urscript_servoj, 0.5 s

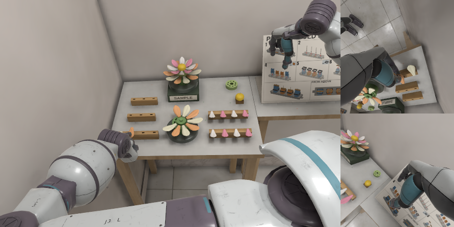R joints 61 37 -35 119 35 -101 45, 681 -164 249, 0 0 -100, 100 0 0, 46, tips 22 12 153, 22 103 155, 8 54 93. L joints 98 84 -111 111 -109 30 27, 637 486 71, 92 -21 -34, 37 9 93, 0, tips 21 -47 152, 25 -67 154, 9 -54 84. Torso joints 526. Base. Camera -100 410 928, 68 -10 -72, -25 -96 -11
servoj([1.0719, 0.6384, -0.6108, 2.0787, 0.6160, -1.7676, 0.7843]) # right
rq_move(157) # right
set_thumb([0.022, 0.012, 0.153]) # right
set_index([0.022, 0.103, 0.155]) # right
set_middle([0.008, 0.054, 0.093]) # right
servoj([1.7076, 1.4710, -1.9363, 1.9332, -1.8954, 0.5175, 0.4761]) # left
rq_move(255) # left
set_thumb([0.021, -0.047, 0.152]) # left
set_index([0.025, -0.067, 0.154]) # left
set_middle([0.009, -0.054, 0.084]) # left
set_torso([0.526])
set_base([0.000, 0.000, 0.0000])

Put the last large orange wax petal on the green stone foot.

servoj([1.0726, 0.6375, -0.6118, 2.0785, 0.6152, -1.7684, 0.7846]) # right
set_thumb([0.022, 0.013, 0.153]) # right
set_index([0.022, 0.104, 0.155]) # right
servoj([1.7411, 1.4194, -1.8491, 1.8553, -1.3644, 0.6957, -0.3055]) # left
set_thumb([0.023, -0.056, 0.149]) # left
set_index([0.027, -0.058, 0.151]) # left
set_middle([0.009, -0.055, 0.079]) # left
set_base([0.000, 0.000, -0.0001])
